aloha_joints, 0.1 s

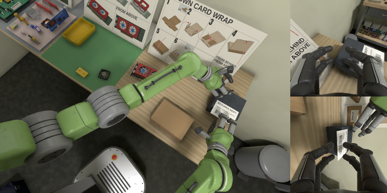R joints -4 -22 52 76 28 -57 0, 641 -117 90, 81 23 -54, 52 15 84, 22, tips 19 -19 147, 18 19 147, -18 19 146, -18 -19 146. L joints -8 29 36 26 58 -61 53, 770 -31 104, 55 -60 -58, -74 -67 0, 30, tips 18 23 147, 18 -23 147, -18 -23 146, -18 23 147. Torso joints 727. Base. Camera 318 0 717, 24 25 -94, 76 -65 2
[-0.138, 0.503, 0.636, 0.460, 1.008, -1.065, 0.917, 0.24, 0.018, 0.023, 0.147, 0.018, -0.023, 0.147, -0.018, -0.023, 0.146, -0.018, 0.023, 0.147, -0.069, -0.385, 0.906, 1.319, 0.494, -1.001, 0.005, 0.17, 0.019, -0.019, 0.147, 0.018, 0.019, 0.147, -0.018, 0.019, 0.146, -0.018, -0.019, 0.146, 0.727, 0.000, 0.000, 0.000]

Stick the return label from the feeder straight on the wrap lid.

[-0.139, 0.526, 0.594, 0.447, 1.014, -1.035, 0.882, 0.24, 0.018, 0.023, 0.147, 0.018, -0.023, 0.146, -0.018, -0.023, 0.146, -0.018, 0.023, 0.146, -0.077, -0.325, 0.857, 1.267, 0.474, -0.911, -0.028, 0.18, 0.019, -0.019, 0.147, 0.018, 0.019, 0.146, -0.018, 0.019, 0.147, -0.018, -0.019, 0.146, 0.727, 0.000, 0.000, 0.000]
